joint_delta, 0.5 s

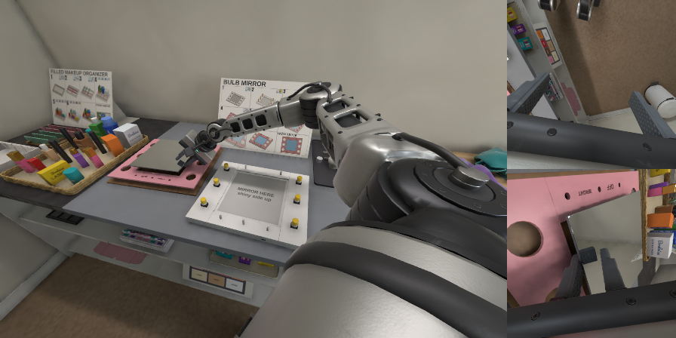R joints 92 53 -113 82 -75 19 -103, 626 -257 58, 65 41 -64, 55 34 76, 25. L joints 147 47 -96 104 138 -113 65, 292 199 396, 0 0 -100, 0 100 0, 110. Torso joints 344. Base. Head -48 39. Camera 98 -63 428, 52 -57 -63, -74 -68 0

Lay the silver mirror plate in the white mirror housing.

R498499502498502501497475 L499499500499499500499500
